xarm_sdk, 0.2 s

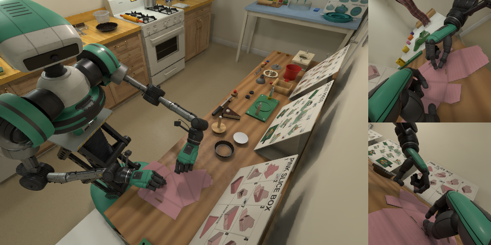R 479 -103 898, 67 17 -72, 72 9 69, 0, tips 16 40 123, 16 57 126, 6 43 75, -10 40 66, -21 39 60. L 539 -13 914, -1 -17 -99, 13 98 -17, 22, tips 17 -21 106, 17 -73 108, 6 -44 74, -10 -40 66, -21 -39 60. Base. Camera 712 -393 1658, -27 64 -72, 93 36 -2
right.set_servo_cartesian([478.7, -103.3, 898.4, 136.6, -3.9, 100.6])
right.set_gripper_position(0)
right.move_thumb(15.5, 39.6, 123.0)
right.move_index(15.9, 56.9, 125.6)
right.move_middle(6.2, 43.5, 74.6)
right.move_ring(-9.6, 40.1, 66.3)
right.move_little(-21.3, 39.4, 59.6)
left.set_servo_cartesian([539.5, -12.7, 914.1, -170.4, 0.8, 172.3])
left.set_gripper_position(193)
left.move_thumb(16.5, -21.4, 106.3)
left.move_index(16.5, -72.7, 107.7)
left.move_middle(6.4, -43.5, 74.3)
left.move_ring(-10.2, -40.3, 66.2)
left.move_little(-21.5, -39.1, 60.0)
base.move(0.0, 0.0, 0.0)

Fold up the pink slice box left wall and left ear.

right.set_servo_cartesian([480.5, -102.9, 890.1, 137.2, -3.8, 100.5])
right.set_gripper_position(129)
right.move_thumb(15.4, 21.3, 126.8)
right.move_index(15.9, 57.0, 125.8)
right.move_middle(6.1, 44.0, 74.7)
right.move_ring(-9.7, 40.7, 66.5)
right.move_little(-20.9, 39.5, 59.4)
left.set_servo_cartesian([540.6, -18.3, 896.4, -174.8, 0.5, 171.7])
left.set_gripper_position(194)
left.move_thumb(16.9, -21.2, 106.5)
left.move_index(16.0, -72.8, 107.7)
left.move_middle(6.1, -43.7, 73.8)
left.move_ring(-10.3, -40.3, 66.3)
left.move_little(-21.2, -39.2, 60.0)
